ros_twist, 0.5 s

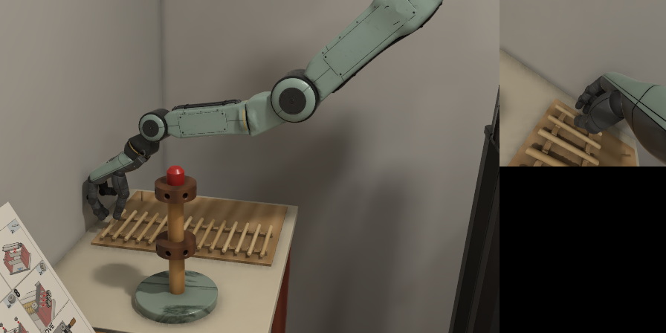R 796 -42 58, -1 0 -100, 100 -1 -1, 14, tips 20 39 149, 31 73 150, 8 73 150, -13 49 80. Camera 246 1213 712, 15 -92 -36, -98 -17 3

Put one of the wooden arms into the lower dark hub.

twist: {linear: {x: 0.001, y: -0.001, z: -0.056}, angular: {x: 0.01, y: -0.02, z: 0.02}}
gripper: {position: 0.015}
thumb: {thumb_x: 0.000, thumb_y: 0.000, thumb_z: 0.000}
index: {index_x: 0.000, index_y: 0.000, index_z: 0.000}
middle: {middle_x: 0.000, middle_y: 0.000, middle_z: 0.000}
ring: {ring_x: 0.000, ring_y: 0.000, ring_z: 0.000}
